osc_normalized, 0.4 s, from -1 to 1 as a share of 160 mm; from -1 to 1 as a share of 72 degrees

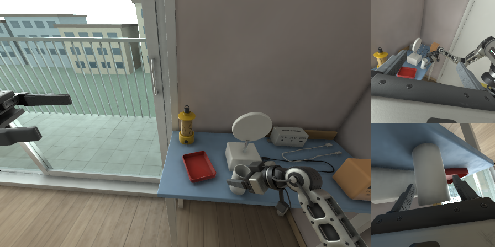R 498 -152 68, 52 53 -67, -71 71 0, 84. L 338 266 399, 30 -95 -7, -95 -30 1, 110. Base. Head 5 34. Camera 128 8 535, 82 7 -56, 9 -100 0

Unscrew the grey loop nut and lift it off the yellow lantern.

[-0.155, -0.070, 0.417, -0.014, 0.012, -0.001, -0.63, 0.000, 0.000, 0.000, 0.000, 0.000, 0.000, -1.00, 0.000, 0.000, 0.000, 0.000, 0.000]
